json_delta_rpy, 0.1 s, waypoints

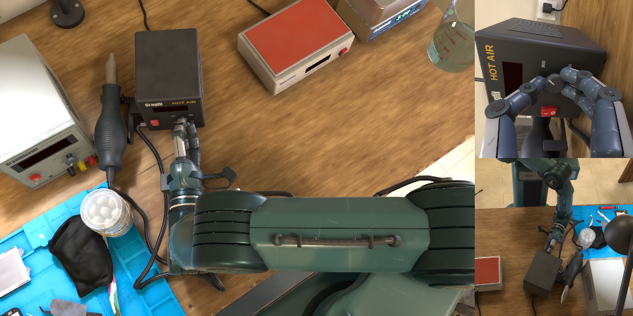R 485 7 57, 87 -48 -5, -15 -15 -98, 13, tips 0 -14 122, 10 13 123, -10 13 123. Camera 176 105 808, 26 -18 -95, -55 -83 1

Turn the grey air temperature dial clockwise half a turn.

{"arm": {"position": {"x": -0.4, "y": -0.8, "z": 0.5}, "rotation": {"roll": 4.3, "pitch": -2.7, "yaw": -0.5}, "grip": 0.00, "thumb": {"thumb_x": 0.0, "thumb_y": 12.5, "thumb_z": -4.9}, "index": {"index_x": 0.0, "index_y": -10.5, "index_z": -3.8}, "middle": {"middle_x": 0.0, "middle_y": -10.1, "middle_z": -3.9}}}
